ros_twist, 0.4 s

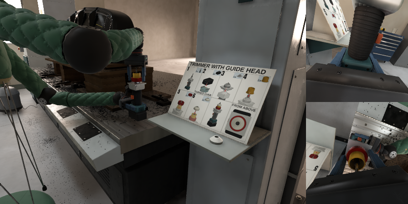R 657 -440 278, 0 -1 -100, -45 89 -1, 67. L 656 -454 124, -7 -100 0, -100 7 0, 64. Base. Camera 43 -1217 461, 65 69 -30, 73 -69 0

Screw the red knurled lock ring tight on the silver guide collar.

right_twist: {linear: {x: 0.001, y: -0.001, z: 0.002}, angular: {x: 0.00, y: 0.00, z: 0.03}}
right_gripper: {position: 0.027}
left_twist: {linear: {x: 0.000, y: 0.000, z: 0.000}, angular: {x: 0.00, y: 0.00, z: 0.00}}
left_gripper: {position: 0.054}
cmd_vel: {linear: {x: 0.000, y: 0.000}, angular: {z: 0.000}}
